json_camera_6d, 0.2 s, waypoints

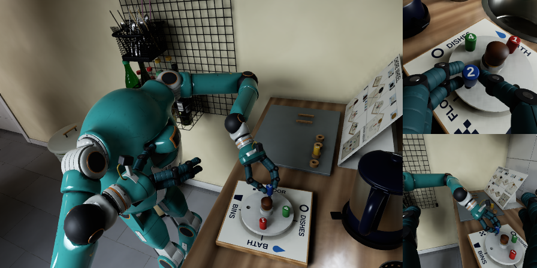R -70 55 663, 63 -48 61, 77 24 -59, 126, tips 0 -75 146, 12 74 147, -12 74 147. L 214 167 887, 42 87 -26, -90 36 -26, 16, tips 0 18 145, 12 -15 147, -12 -15 147. Base. Camera 777, -15 -79 -59
{"right": {"position": [-0.070, 0.055, 0.663], "rotation": [-0.138, -0.841, -0.523, 0.766, 0.244, -0.595], "gripper": 0.126, "thumb": [0.000, -0.075, 0.146], "index": [0.012, 0.074, 0.147], "middle": [-0.012, 0.074, 0.147]}, "left": {"position": [0.214, 0.167, 0.887], "rotation": [0.129, -0.345, -0.930, -0.897, 0.359, -0.258], "gripper": 0.016, "thumb": [0.000, 0.018, 0.145], "index": [0.012, -0.015, 0.147], "middle": [-0.012, -0.015, 0.147]}, "base": [0.000, 0.000, 0.000]}

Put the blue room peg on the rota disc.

{"right": {"position": [-0.070, 0.055, 0.663], "rotation": [-0.138, -0.841, -0.523, 0.766, 0.244, -0.595], "gripper": 0.126, "thumb": [0.000, -0.075, 0.146], "index": [0.012, 0.074, 0.147], "middle": [-0.012, 0.074, 0.147]}, "left": {"position": [0.213, 0.167, 0.887], "rotation": [0.130, -0.346, -0.929, -0.897, 0.358, -0.259], "gripper": 0.001, "thumb": [0.000, 0.012, 0.143], "index": [0.012, -0.009, 0.145], "middle": [-0.012, -0.008, 0.144]}, "base": [0.000, 0.000, 0.000]}
